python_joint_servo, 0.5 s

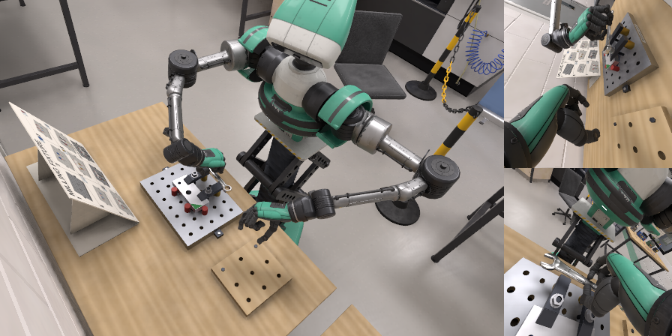R joints 96 12 -99 72 133 -102 -115, 389 7 108, -13 1 -99, -99 7 13, 4, tips 18 34 106, 18 61 108, 7 45 63, -11 43 56, -22 42 51. L joints 76 100 -80 129 104 -24 -58, 452 278 150, 57 2 -82, -35 91 -22, 32, tips 15 -14 124, 15 -79 125, 6 -44 74, -10 -40 66, -21 -39 60. Torso joints 273. Base. Camera 850 564 970, -51 -43 -75, -75 64 14
right.servo_j([1.676, 0.209, -1.719, 1.259, 2.321, -1.780, -1.999])
right.gripper.move(0.004)
right.move_thumb(0.018, 0.034, 0.106)
right.move_index(0.018, 0.061, 0.108)
right.move_middle(0.007, 0.045, 0.063)
right.move_ring(-0.011, 0.043, 0.056)
right.move_little(-0.022, 0.042, 0.051)
left.servo_j([1.335, 1.737, -1.389, 2.259, 1.817, -0.424, -1.010])
left.gripper.move(0.032)
left.move_thumb(0.015, -0.014, 0.124)
left.move_index(0.015, -0.079, 0.125)
left.move_middle(0.006, -0.044, 0.074)
left.move_ring(-0.010, -0.040, 0.066)
left.move_little(-0.021, -0.039, 0.060)
torso.move(0.273)
base.move(0.000, 0.000, 0.000)

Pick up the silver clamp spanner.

right.servo_j([1.622, 0.199, -1.755, 1.239, 2.283, -1.731, -2.037])
right.gripper.move(0.001)
right.move_thumb(0.018, 0.038, 0.104)
right.move_index(0.019, 0.058, 0.106)
right.move_ring(-0.010, 0.043, 0.056)
right.move_little(-0.021, 0.042, 0.052)
left.servo_j([1.334, 1.736, -1.391, 2.259, 1.816, -0.422, -1.010])
left.move_thumb(0.015, -0.015, 0.124)
